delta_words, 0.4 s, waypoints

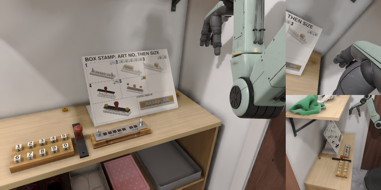R 256 167 751, 0 100 0, -6 0 100, 115, tips 19 -13 148, 27 125 149, 5 126 150, -16 126 145. Camera 508, 1 45 89, 100 -3 0

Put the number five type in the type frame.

R close 17i495500500m501448482r500451492
